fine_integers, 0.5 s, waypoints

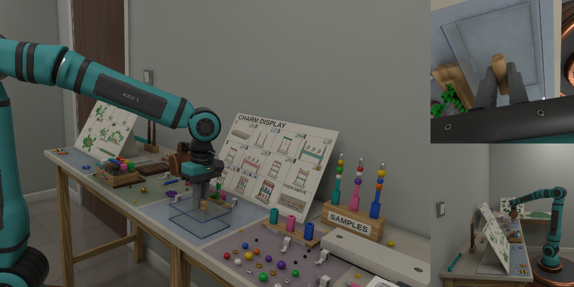R 463 -304 864, 0 0 -100, -100 1 0, 15. Base. Camera -104 -912 1233, 69 68 -23, 71 -70 5
46258,-30432,86372,-22080,22328,2,1512,0,0,0

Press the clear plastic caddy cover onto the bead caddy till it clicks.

46209,-30265,90330,-22073,22329,-4,3,1,-10,-1
